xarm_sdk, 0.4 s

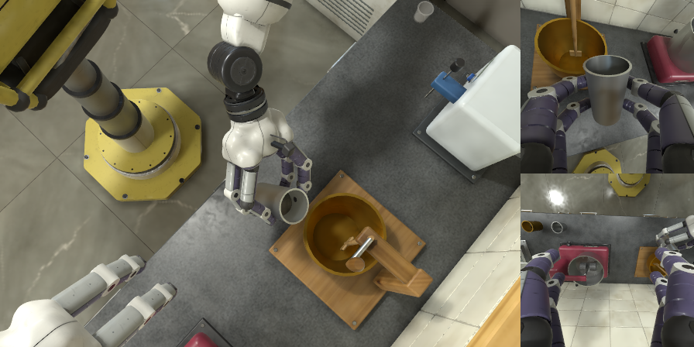R 652 -400 1398, 0 0 -100, 13 99 0, 202, tips 29 -117 235, 29 116 235, -29 116 235, -29 -116 235. L 742 -46 1031, 57 -42 -71, -32 -90 28, 61, tips 30 43 234, 29 -44 234, -29 -47 234, -29 46 234. Camera 783 -186 1995, -11 18 -98, 85 53 0
right.set_servo_cartesian([651.8, -400.2, 1398.2, 179.9, 0.1, 172.5])
right.set_gripper_position(850)
right.move_thumb(29.5, -116.6, 234.7)
right.move_index(29.5, 116.4, 234.7)
right.move_middle(-29.5, 116.4, 234.7)
right.move_ring(-29.5, -116.4, 234.7)
left.set_servo_cartesian([742.3, -45.8, 1031.2, 158.3, -40.4, -5.1])
left.set_gripper_position(259)
left.move_thumb(29.5, 43.0, 233.8)
left.move_index(29.5, -43.9, 234.0)
left.move_middle(-29.5, -46.7, 234.1)
left.move_ring(-29.5, 45.9, 233.9)

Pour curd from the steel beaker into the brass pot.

right.set_servo_cartesian([652.2, -400.1, 1398.0, 180.0, 0.0, 172.5])
left.set_servo_cartesian([771.0, -26.6, 1035.3, 155.1, -26.9, -3.5])
left.set_gripper_position(196)
left.move_thumb(29.5, 19.3, 226.7)
left.move_index(29.5, -10.0, 223.4)
left.move_middle(-29.5, -10.9, 223.4)
left.move_ring(-29.5, 10.6, 223.5)
